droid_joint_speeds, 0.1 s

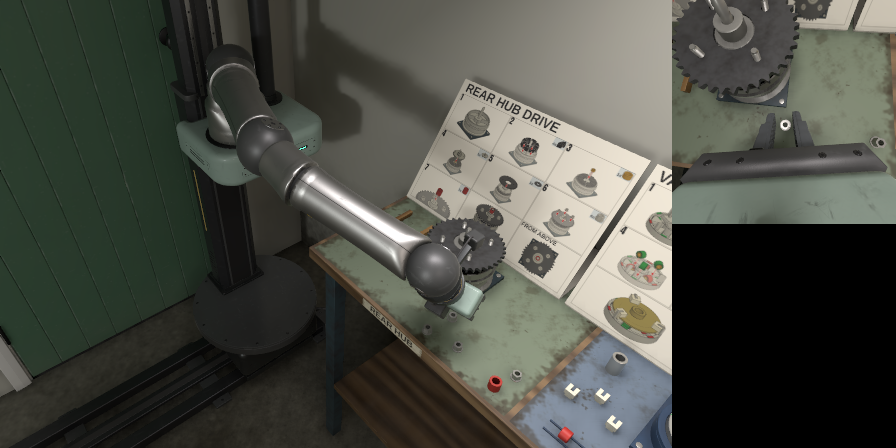R joints 26 85 69 43 -35 80 -93, 727 45 847, -11 56 -82, 98 19 0, 24. Torso joints 511. Base. Camera 1063 -514 1559, -59 48 -65, 62 78 1

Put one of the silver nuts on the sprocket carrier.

[0.01, 0.00, -0.01, 0.01, 0.00, -0.01, 0.00, 0.78, 0.000, 0.000, 0.000, 0.00]
